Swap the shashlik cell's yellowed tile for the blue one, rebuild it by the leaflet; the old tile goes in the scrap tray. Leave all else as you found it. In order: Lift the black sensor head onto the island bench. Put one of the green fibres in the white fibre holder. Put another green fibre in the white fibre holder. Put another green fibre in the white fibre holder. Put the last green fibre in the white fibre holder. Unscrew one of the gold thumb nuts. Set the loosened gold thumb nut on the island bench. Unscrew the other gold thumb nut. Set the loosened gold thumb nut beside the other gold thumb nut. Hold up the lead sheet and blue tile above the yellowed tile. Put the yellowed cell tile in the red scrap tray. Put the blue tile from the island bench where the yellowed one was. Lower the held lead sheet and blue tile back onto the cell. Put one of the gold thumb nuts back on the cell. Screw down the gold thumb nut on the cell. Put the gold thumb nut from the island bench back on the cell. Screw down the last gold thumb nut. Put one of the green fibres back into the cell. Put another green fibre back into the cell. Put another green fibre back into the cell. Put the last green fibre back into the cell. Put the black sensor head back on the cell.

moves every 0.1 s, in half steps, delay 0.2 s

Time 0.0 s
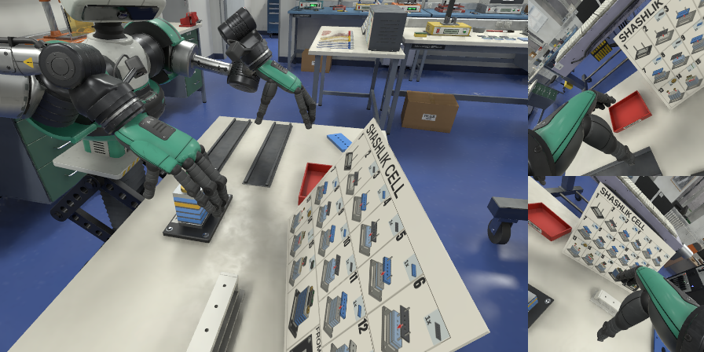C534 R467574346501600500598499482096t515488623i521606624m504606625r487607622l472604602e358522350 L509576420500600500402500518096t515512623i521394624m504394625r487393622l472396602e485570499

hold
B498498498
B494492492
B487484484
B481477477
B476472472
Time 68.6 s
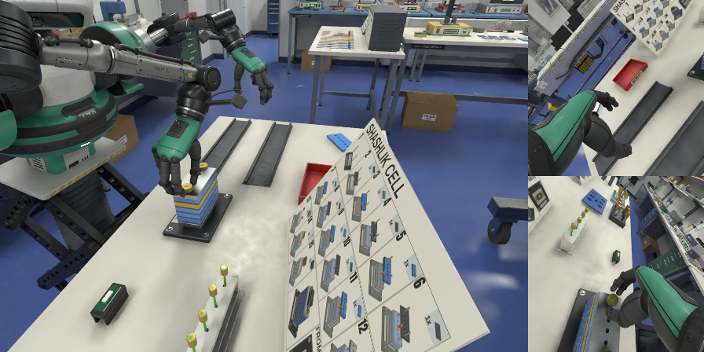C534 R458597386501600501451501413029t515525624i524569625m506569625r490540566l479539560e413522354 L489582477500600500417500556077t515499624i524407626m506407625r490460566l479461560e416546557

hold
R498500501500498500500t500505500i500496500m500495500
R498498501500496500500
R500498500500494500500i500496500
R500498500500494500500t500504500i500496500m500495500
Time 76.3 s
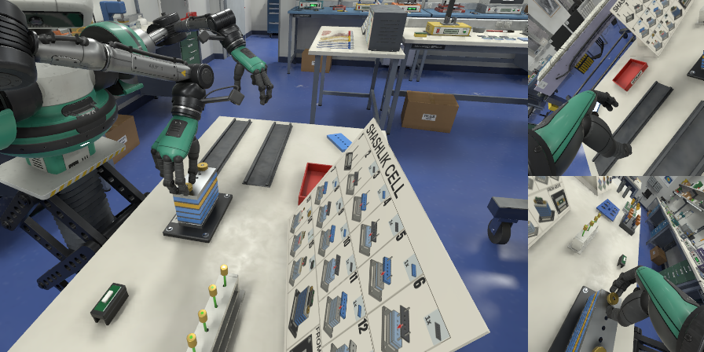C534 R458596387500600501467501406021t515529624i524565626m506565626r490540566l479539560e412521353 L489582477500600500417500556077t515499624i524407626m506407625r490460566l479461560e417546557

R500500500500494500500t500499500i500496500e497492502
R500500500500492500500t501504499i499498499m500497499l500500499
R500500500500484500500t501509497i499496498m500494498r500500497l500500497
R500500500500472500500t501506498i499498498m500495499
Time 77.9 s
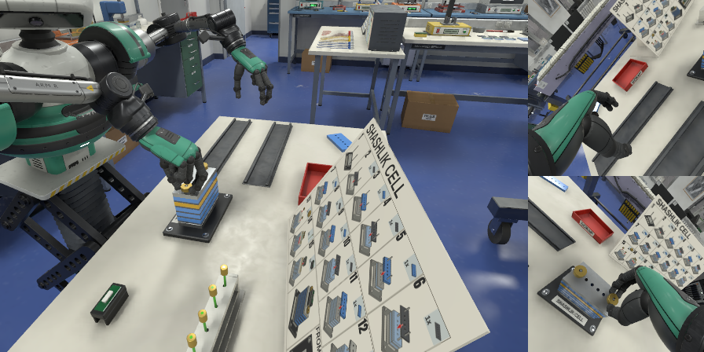C534 R458596386500600500600500508017t515530624i524563625m507562625r490541557l478541552e378526321 L489582477500600500417500556077t515499624i524407626m506407625r490460566l479461560e416546557

R500498500501418502500e488538481
R500498500501416502500m499494498r500502499e506568480
R500498500500412500500e520584483 Le500500500
R500500500502408499500
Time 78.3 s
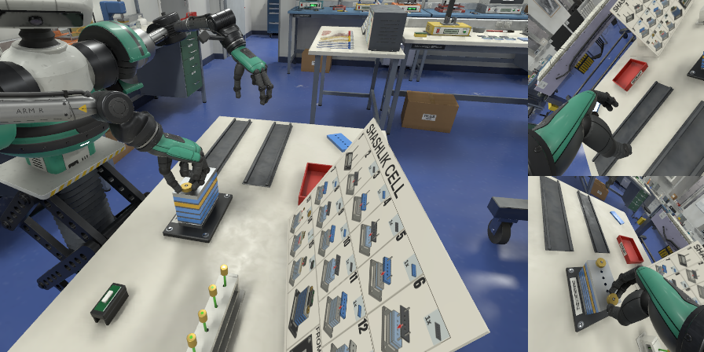C534 R458596385500600499577500564017t515530624i524563625m506562625r490542556l478542551e375535317 L489582477500600500417500556077t515499624i524407626m506407625r490460566l479461560e416546557

R499500498501400502500
R500498500501392502500
R500500500500388500500
R500500500500388500500e585512546
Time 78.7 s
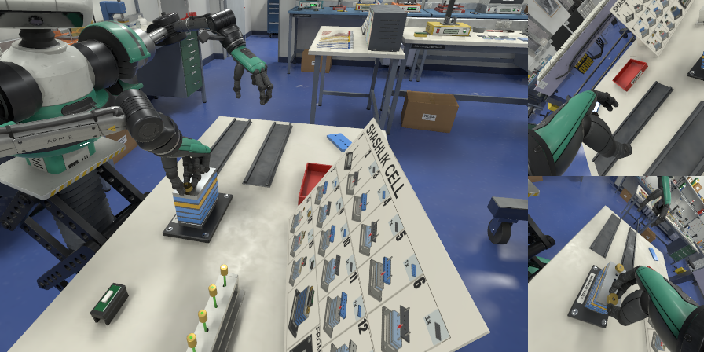C534 R458596385500600500517500599017t515530624i524563625m506562625r490543556l478542551e386547318 L489582477500600500417500555077t515499624i524407626m506407625r490460566l479461560e416546557

R500498500500390500500
R500498500498390501500e581494563
R500500500498390501500t499506499i499495499m501496498e574488567
R500498500498410501500t499507499
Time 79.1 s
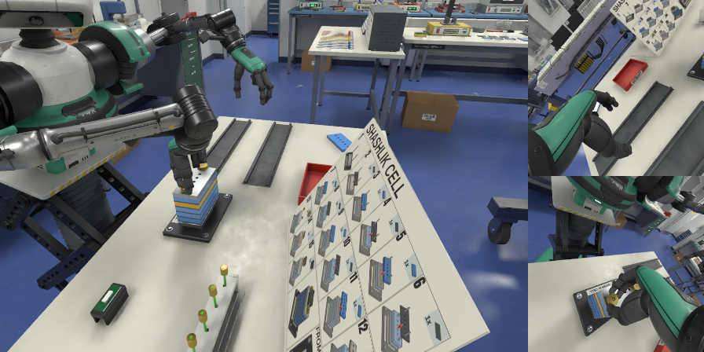C534 R458596386501600501442500581017t515530624i524563625m506562625r490543556l478542551e402549329 L489582477500600500417500556077t515499624i524407626m506407625r490460566l479461560e416546557

R499498498498450501500t499508498m500495498
hold
R499500498t500507498i499496499m500496498
Ri499495499
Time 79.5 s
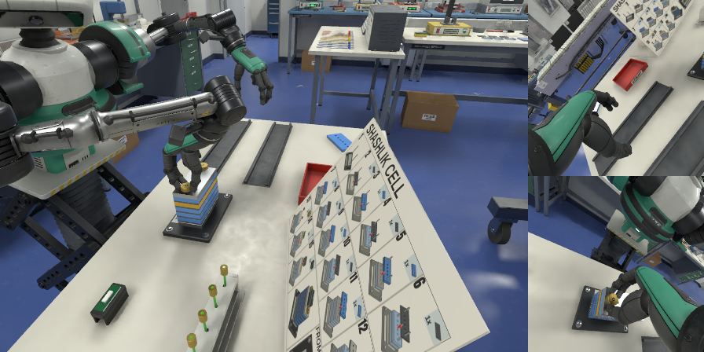C534 R458596386500600501413500550017t514530624i524563625m506562625r490543556l478542551e410548336 L489582477500600500417500556077t515499624i524407626m506407625r490460566l479461560e416546557

R499500498500502500500t500504499i499497499m500497499
R499498498500506500500t500501500i500499500m499500500
R499498498500512500500t500499500i500501500m500501500
R499500498500522500500t500499500i500502500m500502500
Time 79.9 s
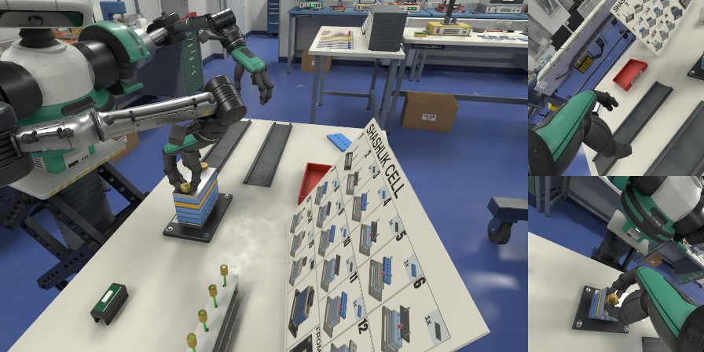C534 R458596386500600501414500552018t514529624i524563626m506562625r490543556l478542551e410548336 L489582477500600500417500556077t515499624i524407626m506407625r490460566l479461560e416546557

R499500498500542500500t500498500i500503500m500502500e475494475
R499500498499574498500t500498500i500503500m500503500
R499498498499600498500t500497500i500504500m500504500
R497498499502610499500e420494439
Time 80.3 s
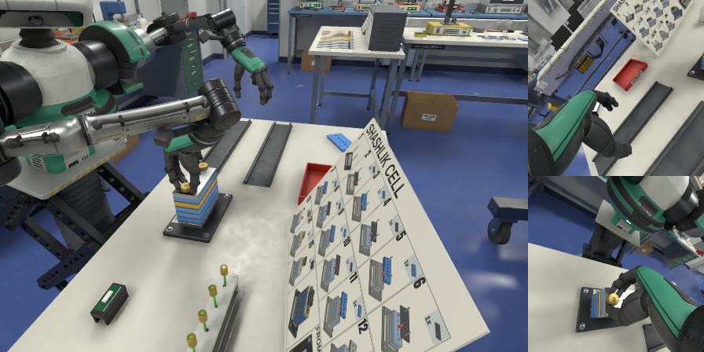C534 R458596386500600500434500575023t514527624i524566626m506565625r490543556l478542551e404547331 L489582477500600500417500556077t515499624i524407626m506407625r490460566l479461560e416546557

R497498499502612499500r500499502l500499501
R498498501502612499500t501499500m500501500r500498504l501498503
R498498501502612499500r500496505l501498506e416480463
R498498501501610497500r500498506l500499504
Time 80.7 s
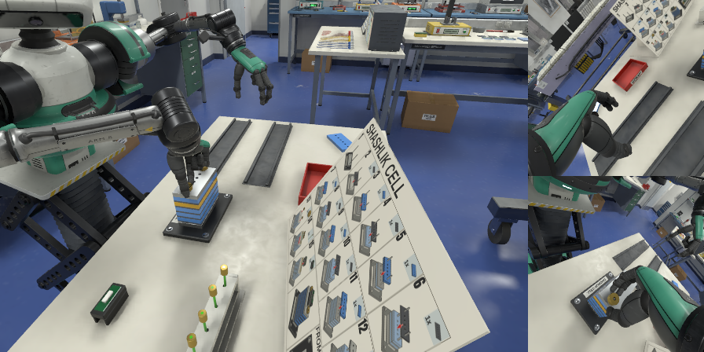C534 R458596385500600499508501600028t514525624i524569626m506568625r490542557l478541552e388546319 L489582477500600500417500556077t515499624i524407626m506407625r490460566l479461560e416546557

R498498501501604497500e439452488
R498498504501596497500r500501503l500500502
R499496503501590497500r500500502
R499498503501586497500r500500502
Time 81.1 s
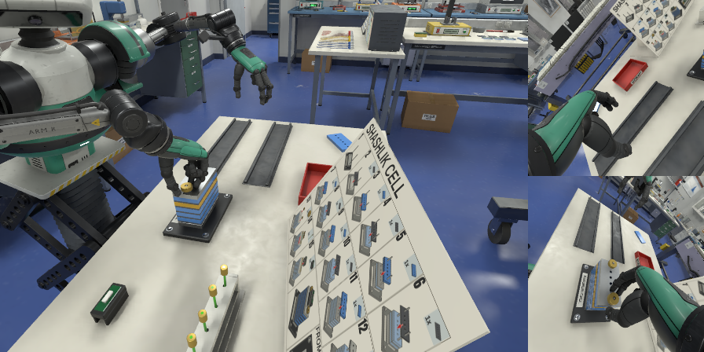C534 R458596385500600500573500568029t515525624i524569626m506569625r490540563l478540557e376537316 L489582477500600500417500556077t515499624i524407626m506407625r490460566l479461560e416546557

R499500503499584498500r500500502l500500501e516482511
R500500504499588498500l500500501
R502500503500598500500
R502496503499606498500e577462549
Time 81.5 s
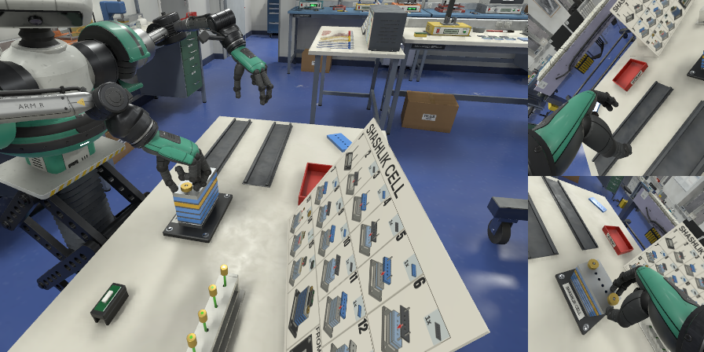C534 R457596386500600501599500513029t515525624i524569626m506569625r490540566l478540558e378533318 L489582477500600500417500556077t515499624i524407626m506407625r490460566l479461560e417546557

R501498502497610499500l501499501e589458565
R501498502497612499500
R501500502498612501500e589476579
R501500502498612501500
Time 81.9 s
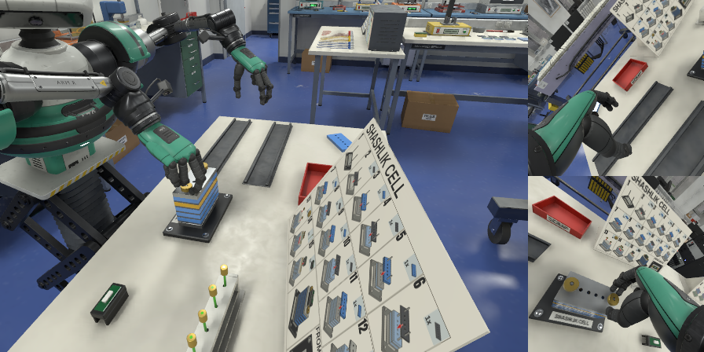C534 R458596386501600502580500440029t515525624i524569626m506569625r490540566l479539559e394526329 L489582477500600500417500556077t515499624i524407626m506407625r490460566l479461560e417546557

R500498500498612501500e569490577
R498500501498612504500e552466588
R498500501499612503500e537458587
R501496502498602501500 L498500501
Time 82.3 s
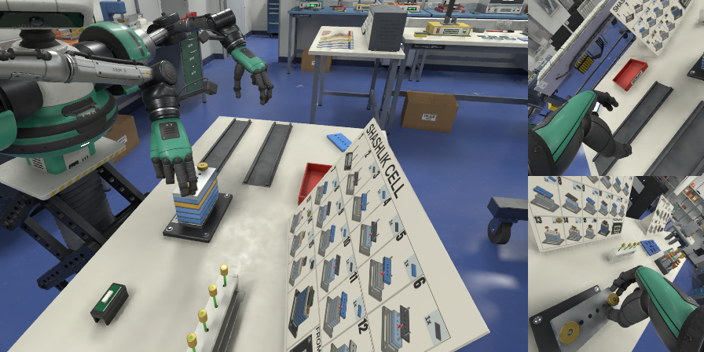C534 R458596387501600502513501401029t515525624i524569626m506569625r490540566l479539560e408522346 L489582477500600500417500556077t515499624i524407626m506407625r490460566l479461560e417546557

R500496500498562501500
R500500500499522503500
R499500498501504502500
hold
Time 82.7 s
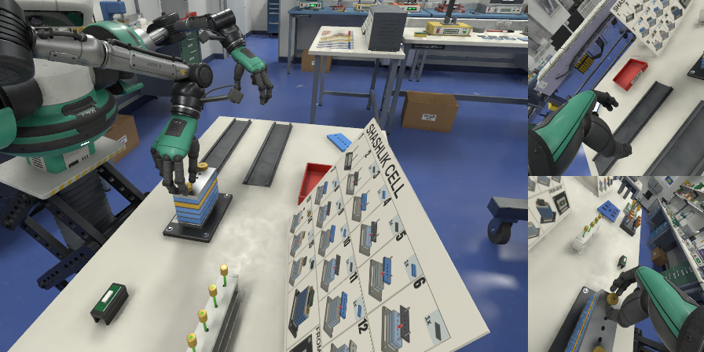C534 R458596387500600501465501406029t515525624i524569626m506569625r490540566l479539560e412520354 L489582477500600500417500556077t515499624i524407626m506407625r490460566l479461560e416546557

Rt500503500i500496500m500496500
R500500500500496500500t500505500i500494500m500495500
R499500498500494500500i500494500m500495500
R499498498500494500500t500504500i500494500m500495500
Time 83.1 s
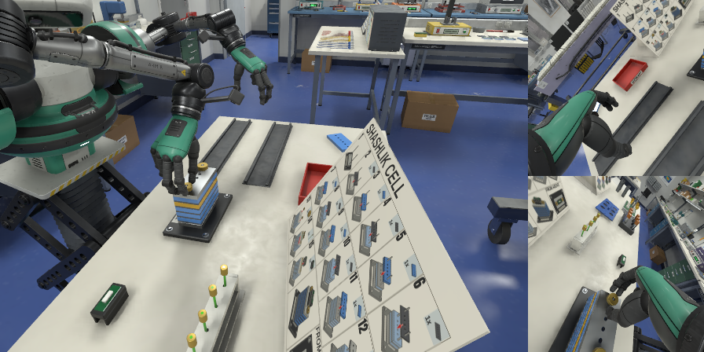C534 R458596387500600501466501406023t515527624i524566626m506566625r490540566l479539560e412520353 L489582477500600500417500556077t515499624i524407626m506407625r490460566l479461560e416546557

R500498500500494500500t500504500i500500499m500495500
R500500500500494500500t501500500i499498500m500499500
R500500500500492500500t501504499i499496499m500498499
R500500500500482500500t501508498i499493499m500496498r500500497l500500498e492490498
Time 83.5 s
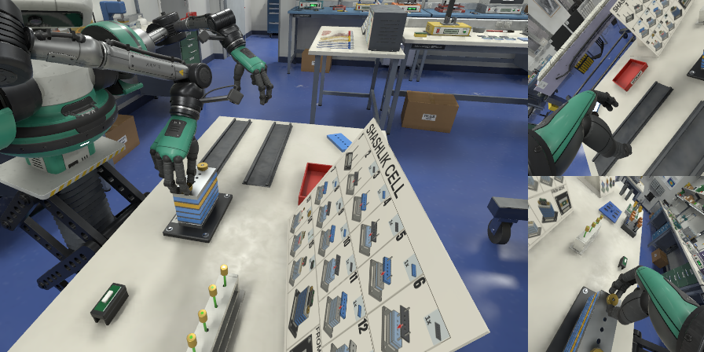C534 R458596386500600501470501405019t515529625i524564626m506562626r490540566l479539560e411520353 L489582477500600500417500556077t515499624i524407626m506407625r490460566l479461560e416546557

R500500500500464500500t500508498l501500497
R498500501500432500500t500509498i499494498m500496498
R498498501500406500500r500500497l501500497e460482459
R498498501502394499500m500496498
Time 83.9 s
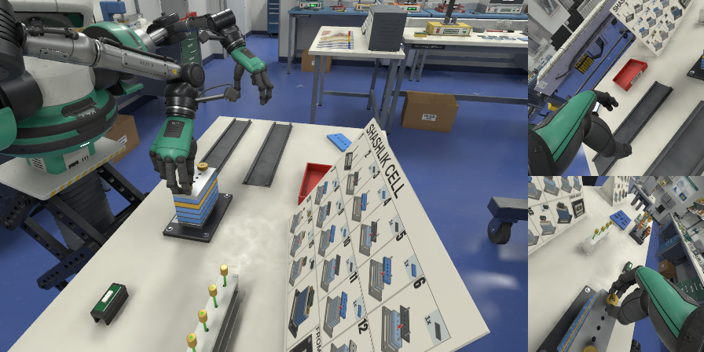C534 R458596386500600501497501400017t515530624i524562626m506562625r491540563l479539557e409518350 L489582477500600500417500556077t515499624i524407626m506407625r490460566l479461560e416546557

R498498501500390500500t500510497i499493498m500495498r499500497l500500498e440492436
R498500501500390500500t500511497m500494498r499500497l500500498
R499500498500390500500l500500498e422514423
R499498498502390499500r500501497l500501498
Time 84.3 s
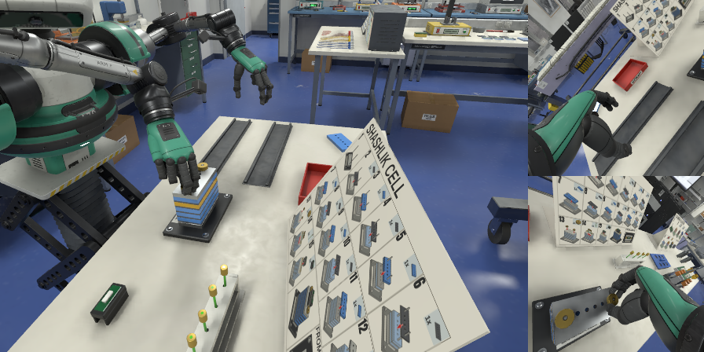C534 R458596386500600500575500434016t515531624i524562626m506562625r490540559l479539554e397517338 L489582477500600500417500556077t515499624i524407626m506407625r490460566l479461560e416546557

R497498499502392499500e415538428
R497500499500394500500l500501499
R497500499500398500500
R499500498503406501500i498492498r500501499l500501499e454536467
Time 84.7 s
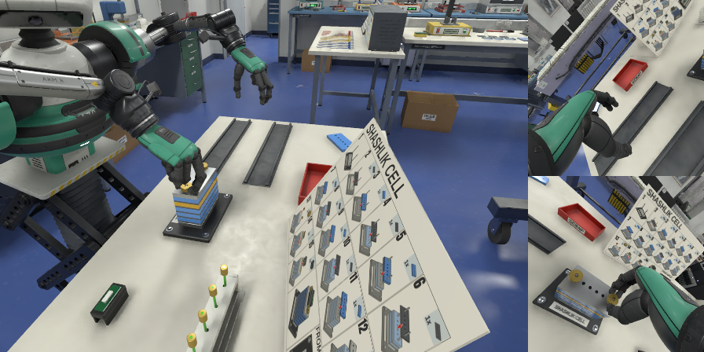C534 R458596386500600500600500496016t515531624i524562626m506562626r490541557l479540552e381523323 L489582477500600500417500556077t515499624i524407626m506407625r490460566l479461560e416546557

R499500498503414501500
R500500500503418501500e492550479
R500500500503416501500t499510497r500501499l500501499e510580478
R499500498503414501500e524584485
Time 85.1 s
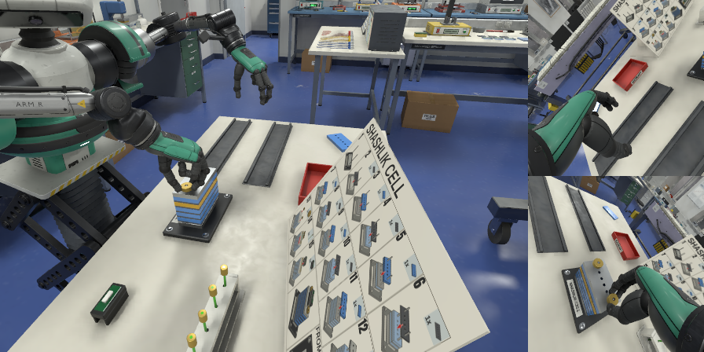C534 R458596386501600499583500556016t515531624i524562626m506562626r490542557l478541551e375532318 L489582477500600500417500556077t515499624i524407626m506407625r490460566l479461560e416546557

R499500498501406502500
R499500498501396502500
R502498499500390500500
R502500499500390500500e583518540
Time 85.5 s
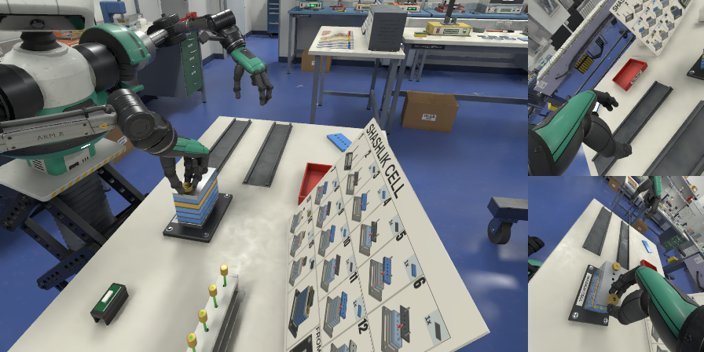C534 R458596385501600500530500595016t514531624i524562626m506562626r490542556l478542551e383545317 L489582477500600500417500556077t515499624i524407626m506407625r490460566l479461560e416547557

R502500499500390500500
R502500499498390501500e586504560
R500500500498390501500e582496565
R500500500498390501500e571486566
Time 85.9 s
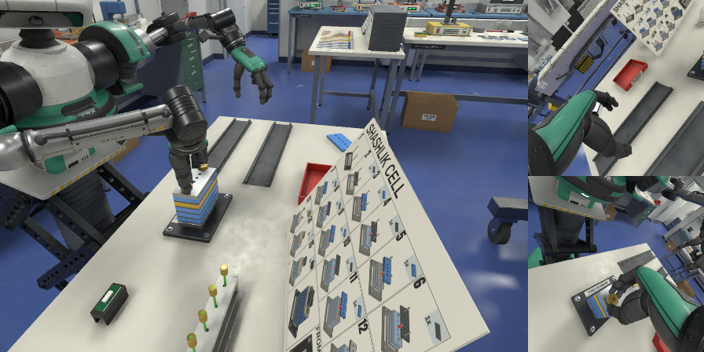C534 R458596386501600501454500589016t514531624i524562626m506562626r490542556l478542551e399549326 L489582477500600500417500556077t515499624i524407626m506407625r490460566l479461560e416546557

R502500499498420501500
R502498499
R500498500497492499500
hold
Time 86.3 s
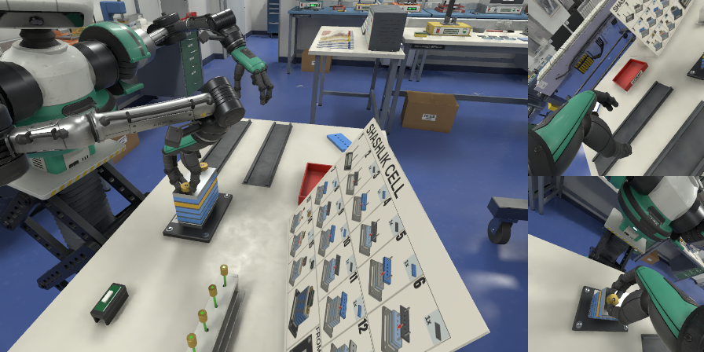C534 R458596386500600502414499551016t515530624i524562626m506562625r490542556l478542551e409547336 L489582477500600500417500556077t515499624i524407626m506407625r490460566l479461560e416546557

Ri499494498m500495498r499501500
R500500500498502501500t500505499i500497499m500498499r500501500
R500500500498506501500t500499500i500501500m500501500r500499500
R500500500500514500500r500499500
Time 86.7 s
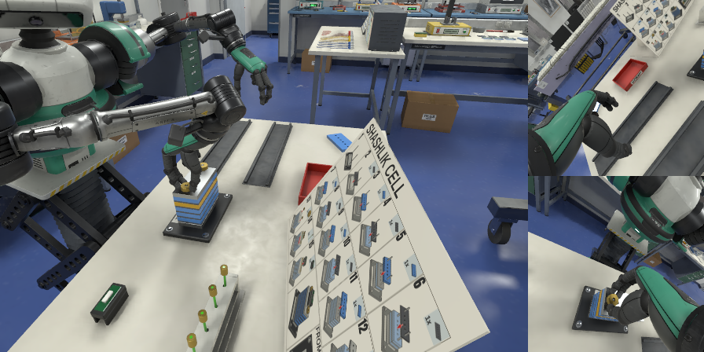C534 R458596386500600501414500551016t515530624i524562626m506562625r490543556l478542551e410547336 L489582477500600500417500556077t515499624i524407626m506407625r490460566l479461560e416546557

R499500498499524498500t500498500i499502500m500502500
R499500498499552498500t500498500i499502500m500502500e468498468
R499500498500584500500t500496500i500504500m500504500
R499498498502606499500t500495500i500506500m500505500r500499504l500498504e427496439
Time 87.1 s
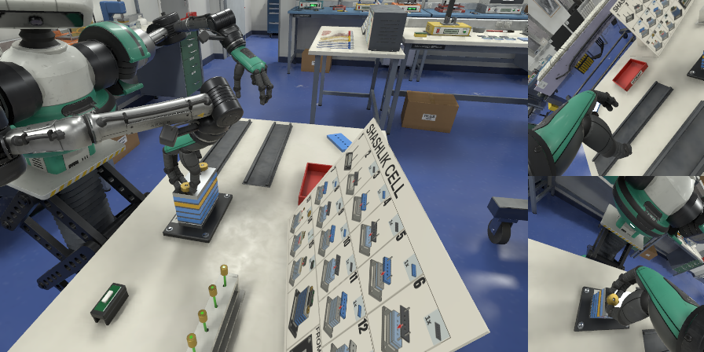C534 R458596386501600500426501567021t514528624i524564626m506564626r490542556l478542551e406547333 L489582477500600500417500556077t515499624i524407626m506407625r490460566l479461560e416546557

R499498498502612499500t500498500i500504500l500499503
R497498499502612499500i500502499r500499507l501498506e411482447
R497500499502612499500l501499502
R498498501501612497500r500499504l500500502
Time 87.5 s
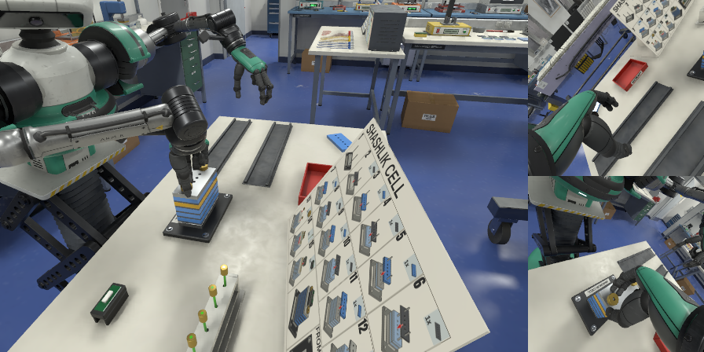C534 R458596385500600500504500600029t514524624i524569626m506569626r490541562l478540555e391546321 L489582477500600500417500556077t515499624i524407626m506407625r490460566l479461560e416546557

R498498501502608499500r500500502l500500502e431466479 Le500500500
R498498501502602499500r500500502
R499498503501594497500r500500502e466450502
R499498503499588498500l500500502
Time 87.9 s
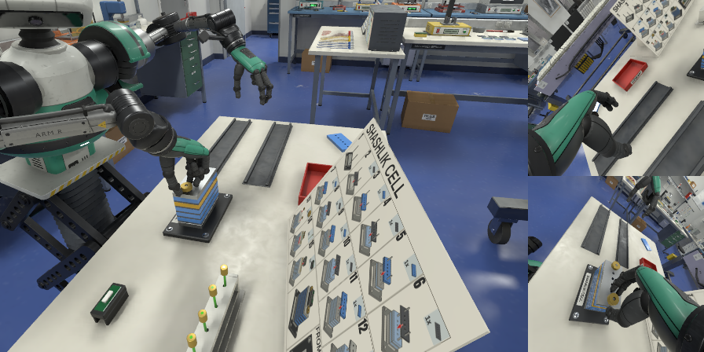C534 R458596385500600500565500576029t514525624i524569625m506569626r490540565l478540557e377539316 L489582477500600500417500556077t515499624i524407626m506407625r490460566l479461560e416546557

R499498503499584498500e504474510
R499498503499584498500l501500501
R499500503499590498500
R501500502499602498500
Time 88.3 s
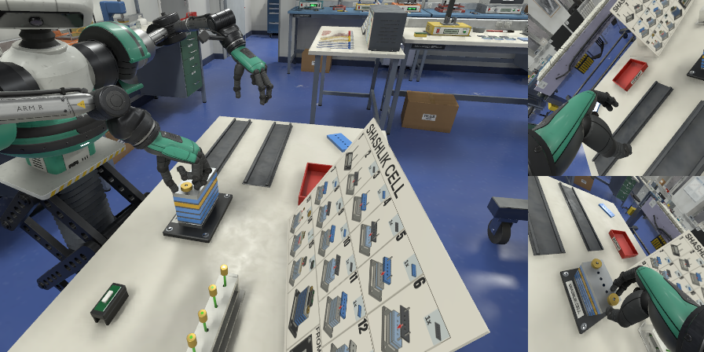C534 R457596386500600501597500525029t514525624i524569625m506569626r490540566l478539559e376532318 L489582477500600500417500556077t515499624i524407626m506407625r490460566l479461560e416546557

R502500503500608500500e580458554
R502498503498612501500
R503498501497612499500
R500500500496612500500e588484578
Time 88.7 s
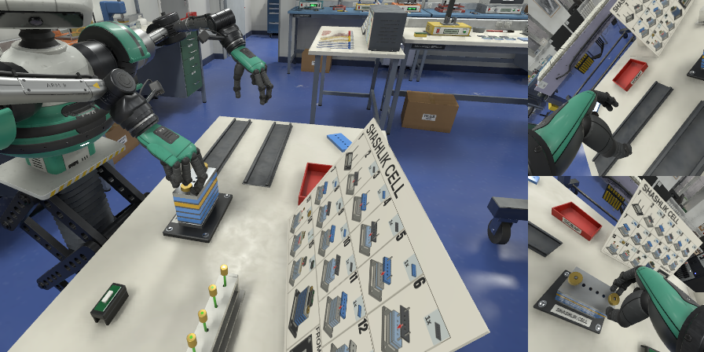C534 R458596387500600502588501452029t514525624i524569625m506569626r490540566l479539559e391525327 L489582477500600500417500556077t515499624i524407626m506407625r490460566l479461560e416546557

R500500500497612502500
R500500500499612503500e566494577
R500500500499612503500e548470586
R500498500498612501500e534460585
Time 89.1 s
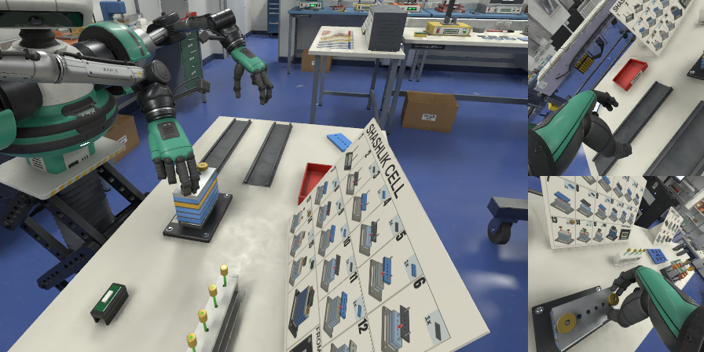C534 R458596387501600502527502404029t514525624i524569625m506569626r490540566l479539559e406523342 L489582477500600500417500556077t515499624i524407626m506407625r490460566l479461560e416546557

R498496501498592501500
R498498501499550503500
hold
hold
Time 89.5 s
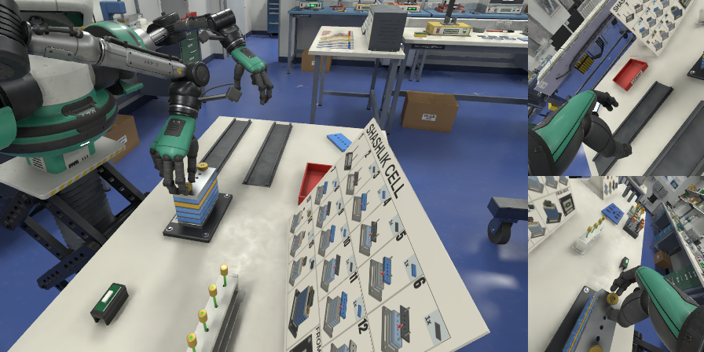C534 R458596387501600501466501406029t514525624i524569625m506569626r490540566l479539559e411519354 L489582477500600500417500556077t515499624i524407626m506407625r490460566l479461560e416546557

hold
R500500500500498500500t501505500i500496500m500494500
R499500498500496500500
R499500498500494500500t500505500i500496500m500494500
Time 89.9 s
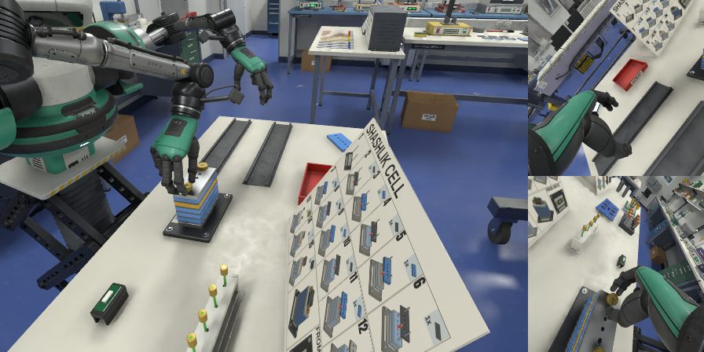C534 R458596387500600501466501406027t515526624i524569625m506568626r490540566l479539559e412519354 L489582477500600500417500556077t515499624i524407626m506407625r490460566l479461560e416546557

R499500498500494500500t500504500i500496500m500494499
R500498500500494500500t500499500i500496500m500499499
R500498500500492500500i500496500
R500500500500482500500t500502499i499500500m500498499e493490500
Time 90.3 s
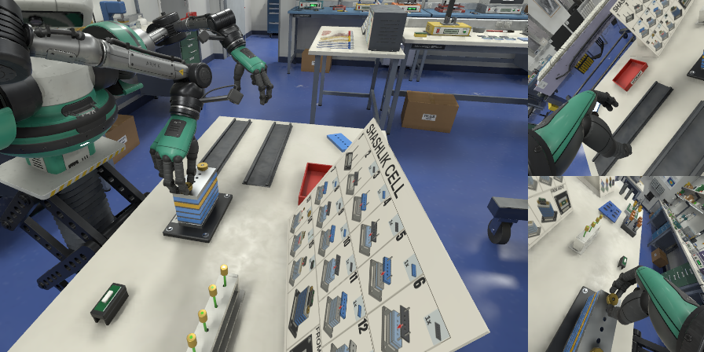C534 R458596386500600501470501404020t515528625i524563625m506563626r490540566l479539559e411519353 L489582477500600500417500556077t515499624i524407626m506407625r490460566l479461560e416546557

R500500500500466500500t500507498i499498499m500496499r500500499
R500498500500436500500t500510498i499497499m500494499r500500497l500500497
R498498501500408500500i500496499
R497498499502394499500t500509498m500495498r500500497e449484447
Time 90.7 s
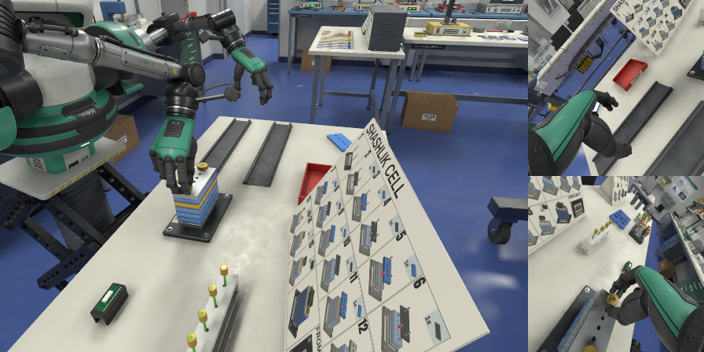C534 R458596387500600501495501400018t516530624i523563625m506563625r490540565l479539559e408517351 L489582477500600500417500556077t515499624i524407626m506407625r490460566l479461560e416546557

R499498498502390499500t500510498i500495499m500494498r500500497l501501498
R499500498500390500500t500511497m500494497r500500497l501501498e431500430
R499500498500392500500t500512496i499495498r500500497l500501498
R498500501500392500500r500500497l500500498e419526421
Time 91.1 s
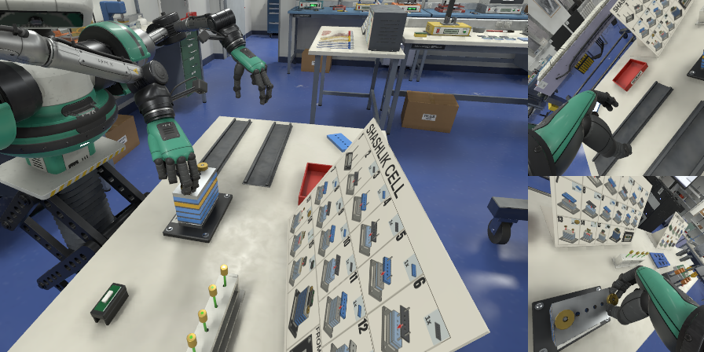C534 R458596386500600501567501426017t516530625i524562625m506562625r490540561l479540555e397516338 L489582477500600500417500556077t515499624i524407626m506407625r490460566l479461560e416546557

R499500498502392499500t499512497l500500498
R499498498502396499500t499511497m500493498r500501497l500501498e423542437
R499498498502400499500
R499500498502408499500
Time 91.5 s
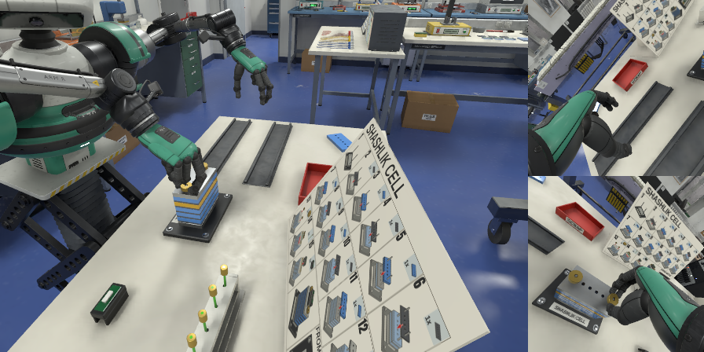C534 R458596386500600500600500493017t516531624i524563625m506563625r490540558l479541553e381523324 L489582477500600500417500556077t515499624i524407626m506407625r490460566l479461560e416546557

R499500498503414501500r499501499l500500499
R500498500503418501500e492552479
R500498500501416502500e507576477
R500500500501414502500m500493497r500502499e523588484 Le498500501
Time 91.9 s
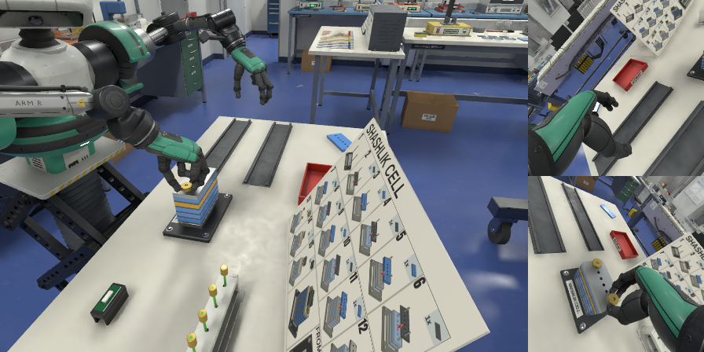C534 R458596386501600499584500554017t516531624i524563625m506563626r490541556l478542551e375531318 L489582477500600500417500556077t515499624i524407626m506407625r490460566l479461560e416546557

R502500499501408502500
R500500500501398502500
R500500500502392499500
R500500500502390499500
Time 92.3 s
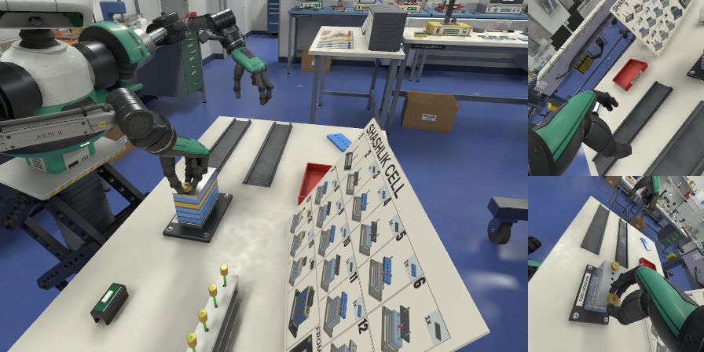C534 R458596385500600499534500594017t516530624i524563625m507563626r490543556l478541551e382545317 L489582477500600500417500556077t515499624i524407626m506407625r490460566l479461560e416546557

R500498500500388500500
R500498500498388501500e587504557
R500500500498390501500e581492563
R500500500498390501500e574486567
